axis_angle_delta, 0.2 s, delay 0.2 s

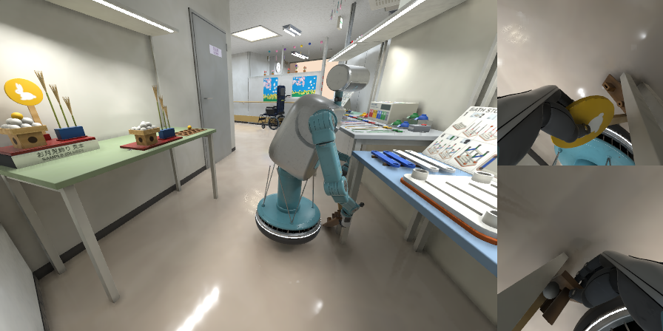R 354 59 249, -31 82 -49, 22 -43 -87, 7, tips 17 37 124, 22 60 125, 4 59 125. L 291 306 370, -19 -85 -49, 38 -52 76, 3, tips 14 -36 124, 19 -55 125, 4 -55 126. Base. Camera 286 -1111 1036, -45 82 -37, 88 47 -1

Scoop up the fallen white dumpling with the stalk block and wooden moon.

right position: 0.0 0.0 0.1; rotation: 0.97 0.23 -0.01 0.3; gripper: 0.0; thumb: 0.3 2.9 -1.4; index: -0.2 -1.6 -0.7; middle: 0.0 -1.4 -0.7
left position: 0.1 0.1 0.0; rotation: -0.80 -0.60 -0.01 0.1; gripper: 0.0; thumb: 0.2 -2.4 -1.0; index: 0.0 1.5 -0.6; middle: 0.0 0.5 -0.2
